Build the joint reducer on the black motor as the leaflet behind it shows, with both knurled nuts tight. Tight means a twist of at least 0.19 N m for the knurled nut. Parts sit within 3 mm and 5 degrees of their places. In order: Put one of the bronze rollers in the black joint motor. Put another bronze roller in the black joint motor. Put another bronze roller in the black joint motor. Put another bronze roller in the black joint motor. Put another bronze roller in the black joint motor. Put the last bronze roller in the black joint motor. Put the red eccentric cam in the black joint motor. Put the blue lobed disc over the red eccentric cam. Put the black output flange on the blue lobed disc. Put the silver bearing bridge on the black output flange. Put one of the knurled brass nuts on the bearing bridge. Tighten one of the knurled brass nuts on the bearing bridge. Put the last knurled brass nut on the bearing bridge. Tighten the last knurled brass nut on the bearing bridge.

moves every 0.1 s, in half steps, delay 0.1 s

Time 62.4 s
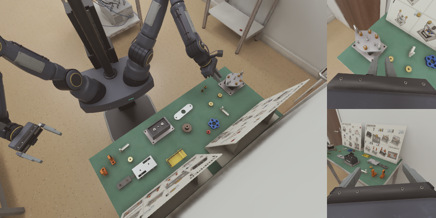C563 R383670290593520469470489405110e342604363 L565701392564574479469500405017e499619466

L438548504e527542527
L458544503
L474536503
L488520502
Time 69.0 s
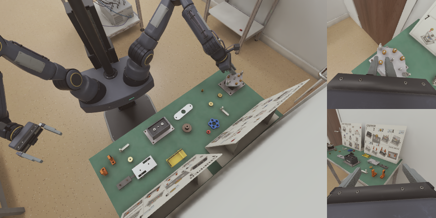C563 R384670290593520469470489405110e342604363 L590702407567574492487500401017e508630470

L443484474502508512500e479482499
L427502467505518522500e486490501
L412518461507522528500e494494499
L402526456507522528500e503500497
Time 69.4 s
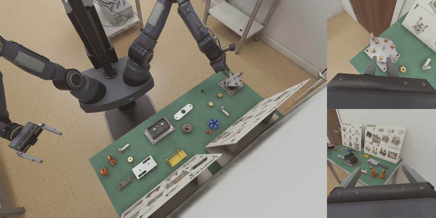C563 R384670290593520469470489405110e342604363 L577700401558580489480501402025e504626470

L398530451507522528500e511504494
L402532456507520528500
L413534463506516523500
L429534470503512516500
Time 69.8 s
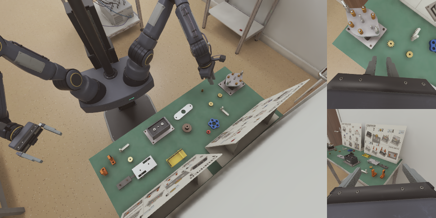C563 R384670290593520469470489405110e342604363 L557706392540591486465501406025e505626468

L451534478502506509500
L471528487
L487516493
L494504499
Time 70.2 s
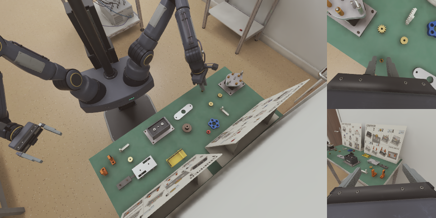C563 R384670290593520469470489405110e342604363 L548713388535593486462501408025e508625464

hold
hold
L501512502
L501522502
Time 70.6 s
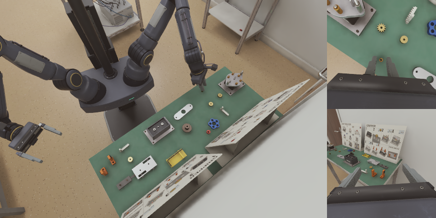C563 R384670290593520469470489405110e342604363 L548713388535593486462500408025e508625464

L500528500
L498526501
L498524501
L500520503
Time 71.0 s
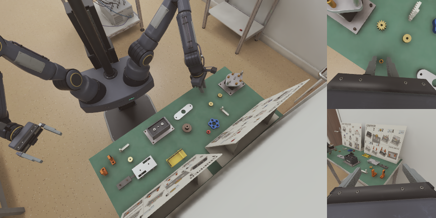C563 R384670290593520469470489405110e342604363 L548719388535593486462500408025e511627463

L500512503
hold
hold
L500498500500500500475
hold
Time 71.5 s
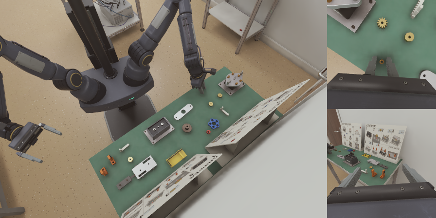C563 R384670290593520469470489405110e342604363 L548721388535593486462500408025e513628462

hold
hold
hold
hold
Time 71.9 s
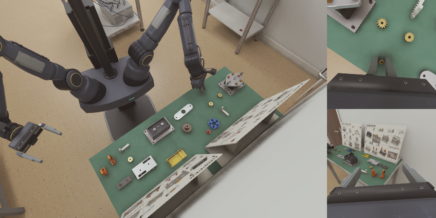C563 R384670290593520469470489405110e342604363 L548721388535593486462500408011e513628462

hold
hold
L498480501
L501462502
L510452502
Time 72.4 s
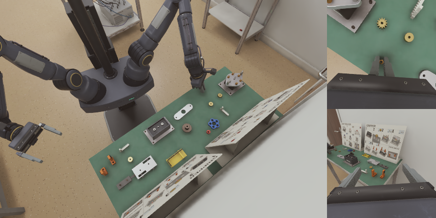C563 R384670290593520469470489405110e342604363 L548720388535593486462500408010e512627462

L521456504500496500500
L528460506500484500500
L529466507500470500500e496486485
L531466506500464500500
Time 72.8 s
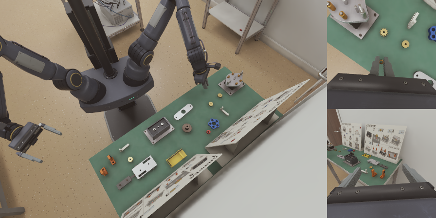C563 R384670290593520469470489405110e342604363 L552711388535593488466500406010e508624463

L533466506500462500500
L536464509500462500500
L540462511499462498500
L543460512499460498500
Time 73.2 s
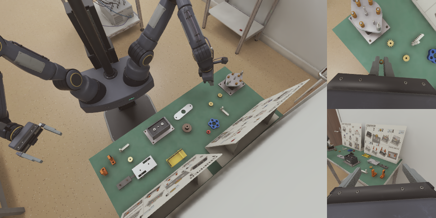C563 R384670290593520469470489405110e342604363 L559704389537593497492500400010e508621458

L542460510500462500500
L540464508502464499500
L539468510502462499500
L536474509500462500500
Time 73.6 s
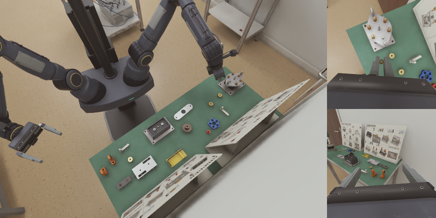C563 R384670290593520469470489405110e342604363 L568696391537593507520500402010e509619452

L533478509500462500500
L530484509500462500500
L528490509502462499500e532522482
L528496509502468499500
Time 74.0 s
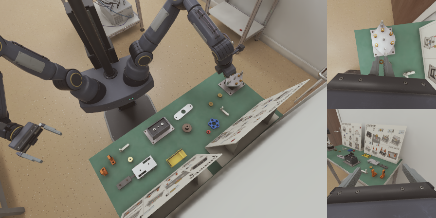C563 R384670290593520469470489405110e342604363 L575692393533593517546500411010e514621447

L529506507500476500500
L532526505499486498500
L529544504
L521546504
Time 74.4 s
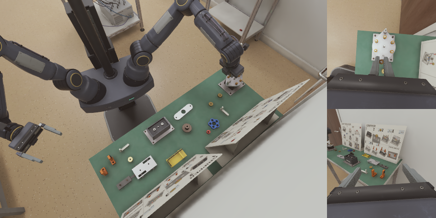C563 R384670290593520469470489405110e342604363 L581694394529593523561500421010e521627444

L510536502
L503520503
L498508501
hold
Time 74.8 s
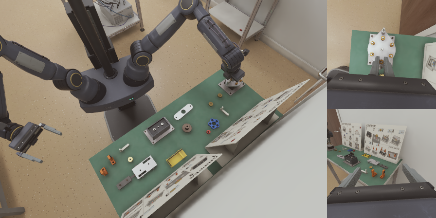C563 R384670290593520469470489405110e342604363 L585702394530593523561500421010e524631444

hold
L497504503
L498512504
L498516504
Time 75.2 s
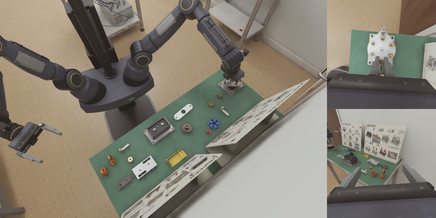C563 R384670290593520469470489405110e342604363 L585702394530593523561500421010e524631444

L498516501e509514505
L498516501e511514504
L498516501
L498508501
